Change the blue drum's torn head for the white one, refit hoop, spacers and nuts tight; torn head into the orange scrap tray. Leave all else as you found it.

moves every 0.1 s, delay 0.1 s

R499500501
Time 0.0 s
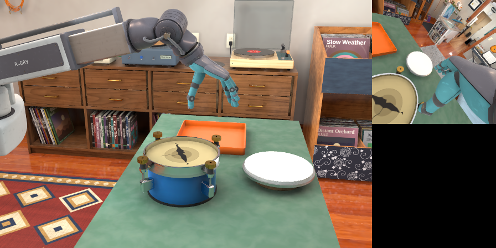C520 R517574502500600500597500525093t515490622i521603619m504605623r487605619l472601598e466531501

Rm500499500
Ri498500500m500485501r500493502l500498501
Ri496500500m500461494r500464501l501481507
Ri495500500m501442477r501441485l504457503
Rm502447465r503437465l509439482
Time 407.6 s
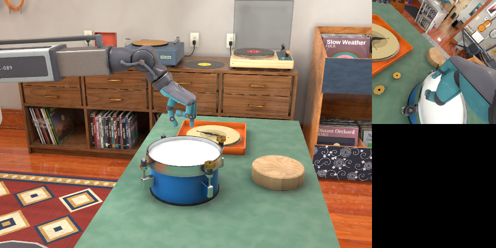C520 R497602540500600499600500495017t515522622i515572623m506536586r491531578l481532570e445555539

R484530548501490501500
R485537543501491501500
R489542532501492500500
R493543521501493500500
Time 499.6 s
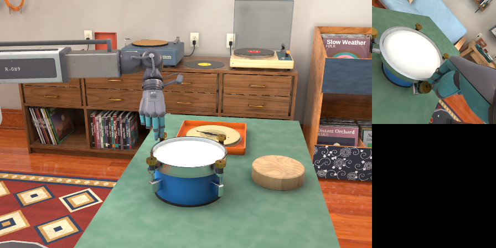C520 R479609532501600500507500400000t511547618i523549619m507553625r492528564l483531557e448561558

Rt504475504i502522503m501519498r499503513l500501512
R499500502t502472505i502522503m503522500l500501508
R500496501t502470505i500517501r500502507
R501491502t504471504r500501503l500501502
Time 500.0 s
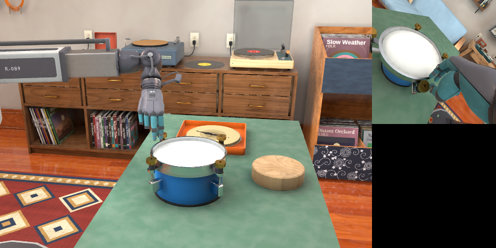C520 R478608532501600500507500400019t512537618i525570623m506571623r491531576l482531566e447561559

R502489501t504479501l500501504
R501488500t501497500i499501500m500501500
R500487500t499505500
R500488500t498508500
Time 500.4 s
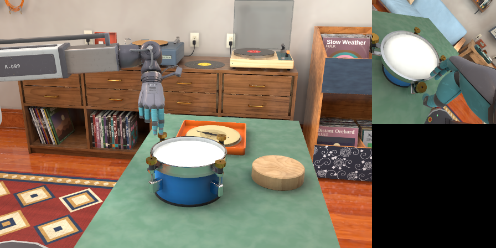C520 R479603533501600500508500400047t516513622i524575623m506575623r491532578l482532570e447556559

R500493500t499506500
hold
hold
hold
R501501500500497500500
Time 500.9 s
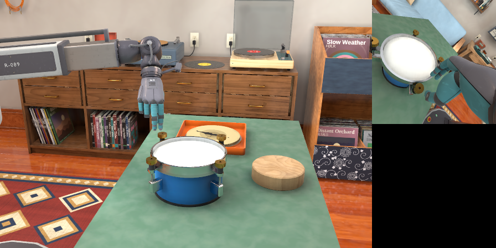C520 R478600533500600501508500400040t515520622i524575623m506575623r491532579l482532570e447553559

R501500500500493500500
R501500500500491500500
R501500501500490500500
R502501501500488500500
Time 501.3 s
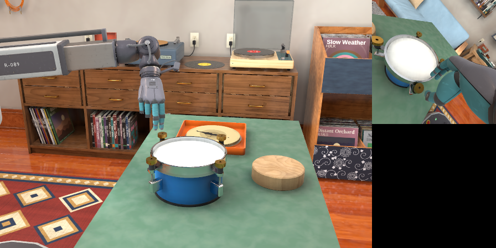C520 R479599533500600500516500401040t515520622i524575623m506575623r491532579l482532570e445553558

R502501501500485500500
R502501501500482500500
R502500502500479499500
R502500502500475499500
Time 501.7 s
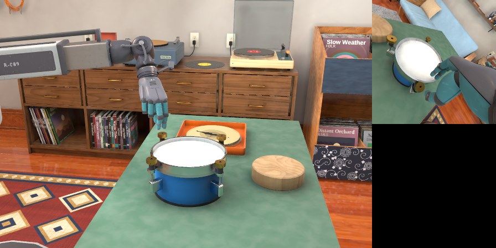C520 R479599533500600500537500407040t515520622i524575623m506575623r491532579l482532570e441553557

R502501502500473500500
R503502502501472500500
R503501502501472500500
R502501502500474499500
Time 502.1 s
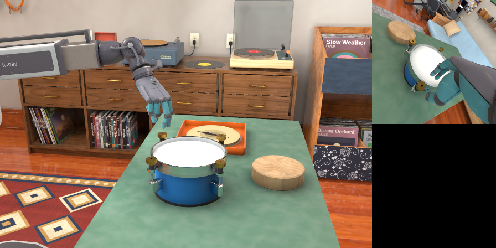C520 R480599534500600500569500428040t515520622i524575623m506575623r491532579l482532570e434553552

R502502502500476499500
R502502502500480500500
R502502501500484500500
R502502501501487500500
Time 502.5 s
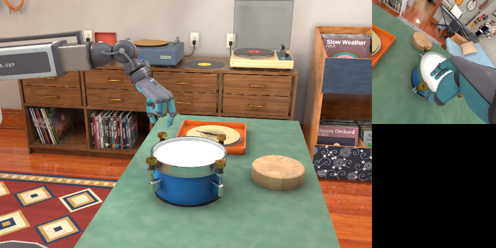C520 R481599535500600499590500457040t515520622i524575623m506575623r491532579l482532570e430553546

R502502501501489500500
R501502501500491500500
R501502500500492500500
R501502500
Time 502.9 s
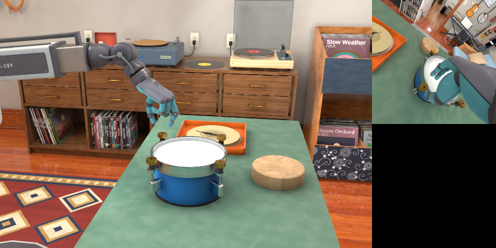C520 R482599536500600500596500473040t515520622i524575623m506575623r491532579l482532570e429553542

hold
hold
hold
R500507500
R500513501
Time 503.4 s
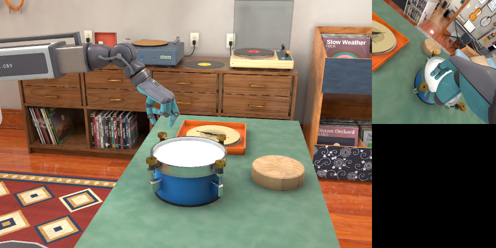C520 R482600536500600500597500477040t515520622i524575623m506575623r491532579l482532570e429553541

R500518501
R501520501
R501519501
R501514500
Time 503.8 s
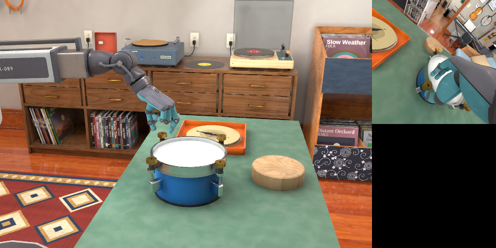C520 R482606536500600500597500476040t515520622i524575623m506575623r491532579l482532570e429559541

R500508500
hold
hold
R501501500t500501500i500499500m500497500
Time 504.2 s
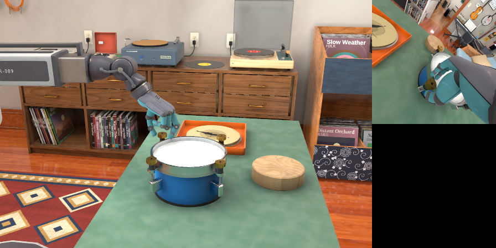C520 R482610536500600500597500476040t515520622i524575623m506575623r491532579l482532570e429561542

Rt500504500i500496500m500494500
hold
Rt500504500i500496500m500494500
Rt500504500i500496500m500501500
Rt500504500i500496500m500502500
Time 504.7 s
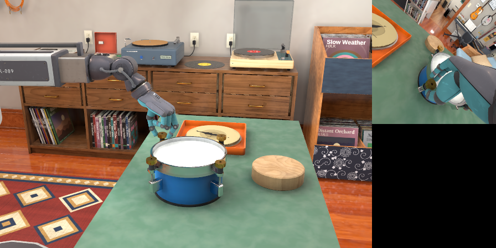C520 R482610536500600500597500476031t515524622i524571623m506568623r491532579l482532570e429561542

Rt500504500i500496500
Rt499500500i500496500
Rt500499500i500496500
Ri500496500
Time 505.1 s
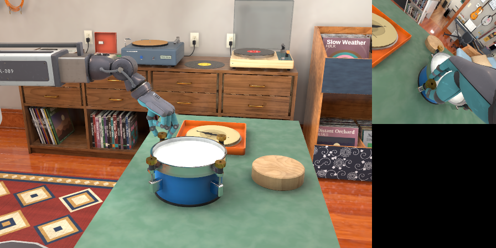C520 R482610536500600500597500476028t515526622i524566623m506571623r491532579l482532570e429561542

Ri500496500
Ri500495500
Rt500507498i500497499m500496499
Rt502518494i499492498m500491497r500499496l500499498
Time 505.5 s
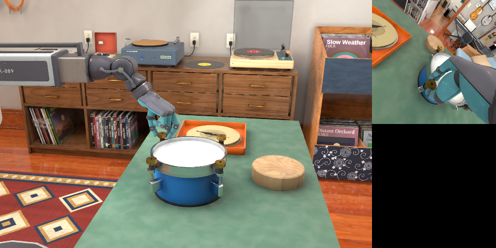C520 R482610536500600500597500476027t515525622i524563623m506571623r491532579l482532570e429561542

Rm500491497l501499496
Rt502516495i498492498r500499496
Rt502519494i498488497m500495498r500499496l502500496
Rt502522492i498486496m500494498r500499496l501500496
Rt503526490i498484495m500493497r500499496
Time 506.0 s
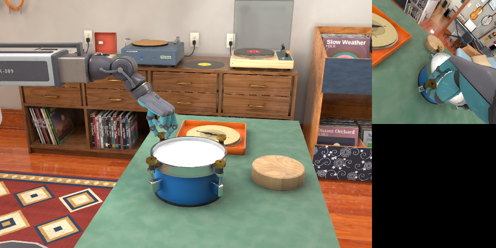C520 R482610536500600500597500476020t515528621i524563623m506563621r492531575l483531566e429561542

R501501500500501500500t504530487i497482494m500491496r500499496l501499496
R500501500500507500500t505533485i496481494m499490496r500499496l500499496
R500501499500515500500r500499496
R500501499500518500500t505530487i496482494m499491496r500499496l500500497
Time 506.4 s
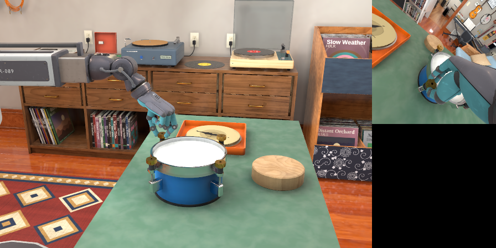C520 R482610536500600500596500472018t514529621i525562623m506562620r492529570l484531560e429562543

R501501499500519500500t506524490i497484495m500494497r500499496
R500501499500519500500t508528489i497483495m500492497r500500496l500501498
R500501499499519500500t510531486i497482494m500490496r500500496
R500501500499517501500t511532485i497481494
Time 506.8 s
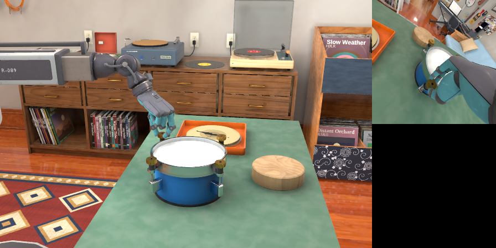C520 R482610536500600501585500448018t510529621i524562623m506562621r492528566l483531557e431562548

R500501500500515501500t512532485m500488495
R500501500500509500500t514532485l501500501
Rt515532485
hold
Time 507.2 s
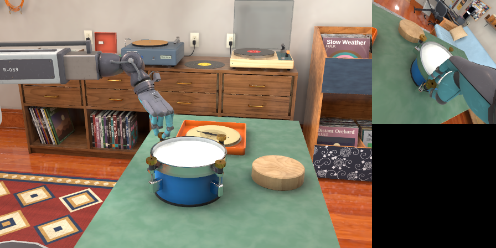C520 R482610536500600500573500432017t508530621i525560622m506563621r492528564l483531556e434562552

R500501500500500500500t517532485i495482494m499487494
hold
Rt518533484
hold
